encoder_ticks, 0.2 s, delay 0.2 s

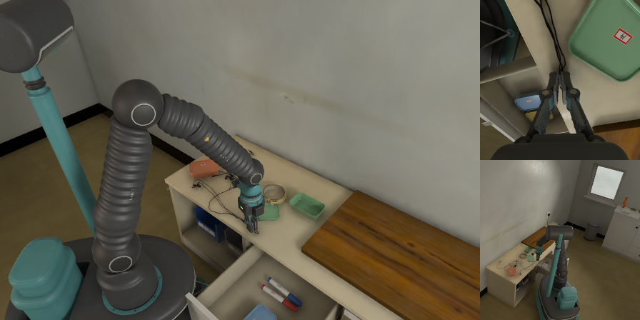R joints -24 15 129 0 36 83, 430 162 421, 0 0 -100, 86 50 0, 4. Torso joints 89. Camera 399 -596 1282, 0 79 -61, 100 -4 -4
1779,2218,3516,2047,2458,2998,4,89

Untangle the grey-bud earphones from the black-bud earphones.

1780,2223,3518,2047,2452,2997,1,89
